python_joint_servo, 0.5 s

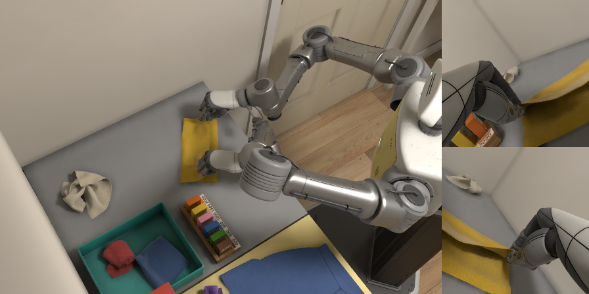R joints 52 43 -66 114 2 -65 77, 694 -60 49, 45 12 -88, 85 23 47, 0, tips 17 43 135, 18 57 136, 7 48 68, -11 46 60. L joints 108 39 -116 117 -145 84 -47, 639 135 49, 45 13 -88, -85 -23 -47, 0, tips 17 -43 134, 18 -59 135, 7 -49 68, -11 -47 60. Torso joints 577. Base. Camera 452 919 1504, 9 -52 -85, -96 -26 6
right.servo_j([0.913, 0.751, -1.154, 1.988, 0.040, -1.135, 1.344])
right.gripper.move(0.000)
right.move_thumb(0.017, 0.043, 0.135)
right.move_index(0.018, 0.057, 0.136)
right.move_middle(0.007, 0.048, 0.068)
right.move_ring(-0.011, 0.046, 0.060)
left.servo_j([1.880, 0.679, -2.029, 2.036, -2.527, 1.464, -0.816])
left.gripper.move(0.000)
left.move_thumb(0.017, -0.043, 0.134)
left.move_index(0.018, -0.059, 0.135)
left.move_middle(0.007, -0.049, 0.068)
left.move_ring(-0.011, -0.047, 0.060)
torso.move(0.577)
base.move(0.000, 0.000, 0.000)

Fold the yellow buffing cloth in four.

right.servo_j([0.836, 0.768, -1.173, 2.026, -0.100, -1.110, 1.394])
right.move_thumb(0.019, 0.063, 0.128)
right.move_index(0.021, 0.037, 0.128)
left.servo_j([1.839, 0.618, -2.039, 2.088, -2.584, 1.592, -0.731])
left.move_thumb(0.019, -0.059, 0.128)
left.move_index(0.020, -0.046, 0.129)
left.move_middle(0.007, -0.048, 0.068)
